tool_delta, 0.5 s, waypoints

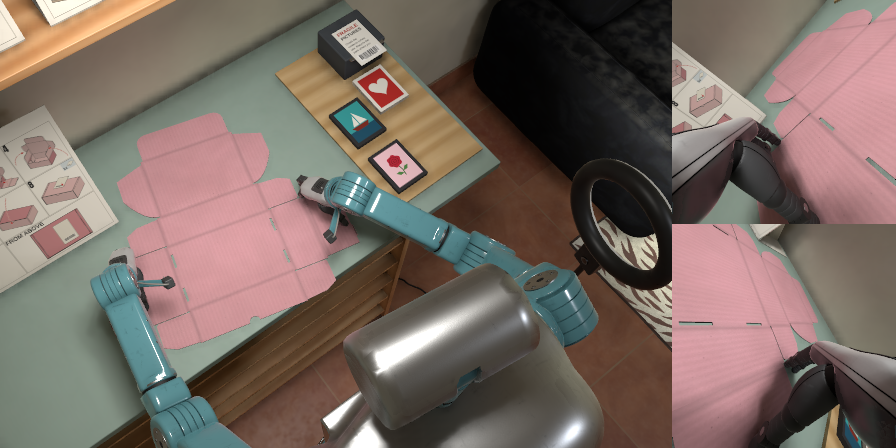R 6 1355 681, 17 98 9, -76 7 64, 96, tips 15 -12 123, 21 106 124, 2 109 124. L -378 1357 504, 3 100 -8, 40 -8 -91, 72, tips 15 12 123, 15 -107 123, 6 -43 75. Base. Camera 2191, 2 90 43, 100 -3 0

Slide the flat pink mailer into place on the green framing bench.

R481463509501498476500t500500500i500499500m503494502 L516567506496498523498t500500500i502503501m500499500 B500500500
